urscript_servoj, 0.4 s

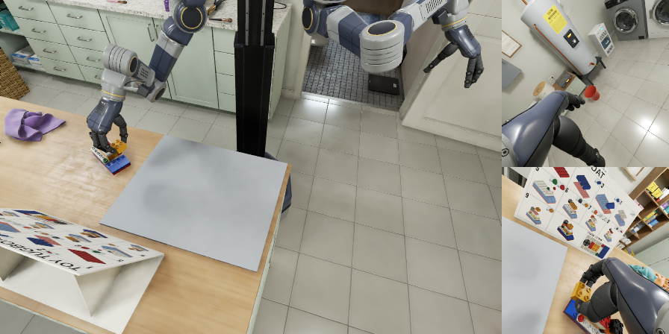R joints 67 38 -50 114 19 -101 26, 449 -387 122, 0 0 -100, 86 -50 0, 26, tips 15 26 124, 23 67 125, 6 67 125, -10 44 55, -22 41 51. L joints 22 99 73 106 -67 -95 -73, 242 589 261, 0 0 -100, -62 -78 0, 96, tips 15 12 123, 21 -106 124, 4 -106 125, -13 -107 122, -28 -104 102. Torso joints 588. Base. Camera 1008 10 702, -65 0 -76, -3 100 2
servoj([1.1751, 0.6655, -0.8747, 1.9884, 0.3330, -1.7560, 0.4586]) # right
rq_move(186) # right
set_thumb([0.015, 0.026, 0.124]) # right
set_index([0.023, 0.067, 0.125]) # right
set_middle([0.006, 0.067, 0.125]) # right
set_ring([-0.010, 0.044, 0.055]) # right
set_little([-0.022, 0.041, 0.051]) # right
servoj([0.3777, 1.7340, 1.2663, 1.8573, -1.1768, -1.6571, -1.2821]) # left
rq_move(0) # left
set_thumb([0.015, 0.012, 0.123]) # left
set_index([0.021, -0.106, 0.124]) # left
set_middle([0.004, -0.106, 0.125]) # left
set_ring([-0.013, -0.107, 0.122]) # left
set_little([-0.028, -0.104, 0.102]) # left
set_torso([0.588])
set_base([0.000, 0.000, 0.0000])

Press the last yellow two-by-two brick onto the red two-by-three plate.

servoj([1.3477, 0.6353, -0.8315, 1.9784, 0.3259, -1.7460, 0.3908]) # right
rq_move(226) # right
set_thumb([0.016, 0.049, 0.117]) # right
set_index([0.022, 0.055, 0.122]) # right
set_middle([0.006, 0.056, 0.121]) # right
set_ring([-0.010, 0.043, 0.056]) # right
servoj([0.3765, 1.7314, 1.2690, 1.8581, -1.1740, -1.6544, -1.2821]) # left
set_torso([0.589])
set_base([0.000, 0.000, -0.0001])
